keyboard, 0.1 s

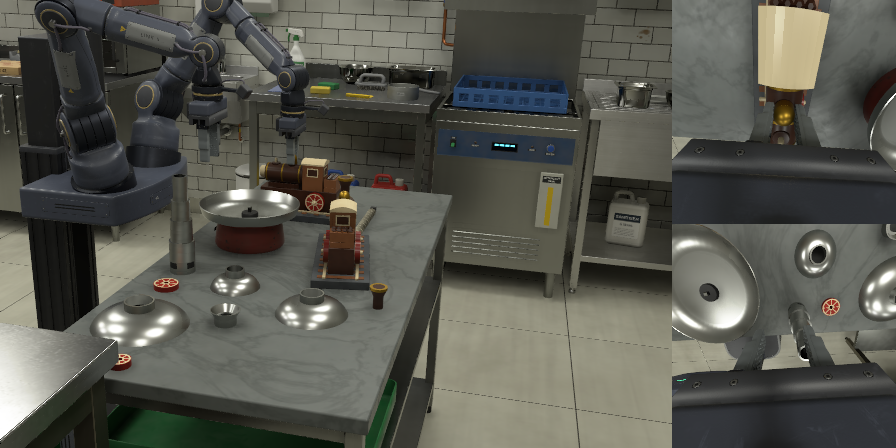R -269 389 1653, 0 100 0, -22 0 -98, 46. L -107 499 2084, 0 100 0, -24 0 -97, 24. Base. Camera 1441, 1 31 95, 100 -3 0

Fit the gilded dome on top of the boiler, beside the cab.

L> z14
